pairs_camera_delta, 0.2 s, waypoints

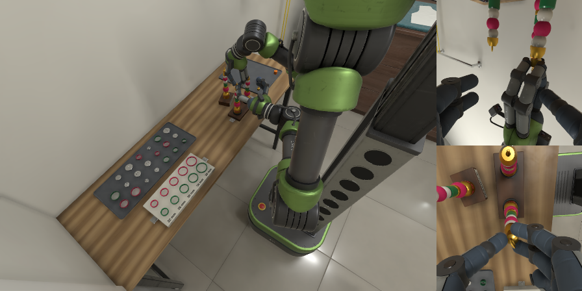R 77 -265 924, 7 56 82, 83 42 -36, 4, tips 0 -10 145, 12 10 147, -12 10 146. L 126 -246 884, -28 -78 56, -96 27 -10, 71, tips 0 44 146, 12 -44 146, -12 -43 147. Base. Camera 1629, -8 -56 -82

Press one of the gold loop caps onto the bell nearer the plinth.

R: position x=+0 y=+1 z=+0 rotation rx=+0.6 ry=+4.5 rz=+6.4 grip=-4 thumb thumb_x=+0 thumb_y=+4 thumb_z=-2 index index_x=+0 index_y=-2 index_z=-1 middle middle_x=+0 middle_y=-4 middle_z=-2 | L: position x=+0 y=+0 z=+0 rotation rx=-0.5 ry=+0.1 rz=-0.1 grip=+1 thumb thumb_x=+0 thumb_y=+0 thumb_z=+0 index index_x=+0 index_y=+0 index_z=+0 middle middle_x=+0 middle_y=+0 middle_z=+0 | base forward=+0 left=-1 turn_left=+0.0
